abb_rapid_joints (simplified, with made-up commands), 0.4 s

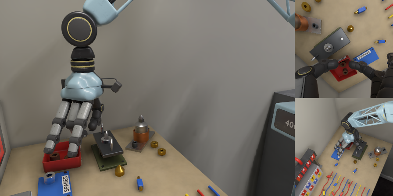R joints 47 39 35 101 -27 48 -61, 686 -240 102, 1 2 -100, 48 88 3, 27, tips 0 -27 158, 30 123 158, 0 23 159, -30 123 159. Torso joints 502. Camera 666 325 368, -25 -92 -29, -97 26 0
MoveAbsJ [47.1,39.4,35.0,101.3,-27.2,48.1,-61.2], v10, fine, tool0;
g_MoveTo 26.8;
Set_thumb [0.0,-27.0,157.9];
Set_index [30.3,122.6,158.1];
Set_middle [0.0,23.1,159.2];
Set_ring [-30.3,123.0,158.6];
Set_torso [502.2];

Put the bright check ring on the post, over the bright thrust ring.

MoveAbsJ [48.0,46.9,43.4,95.8,-36.6,53.2,-94.3], v150, fine, tool0;
Set_thumb [0.0,-26.0,157.9];
Set_index [30.3,124.4,156.8];
Set_middle [0.0,24.1,160.1];
Set_ring [-30.3,125.3,156.3];
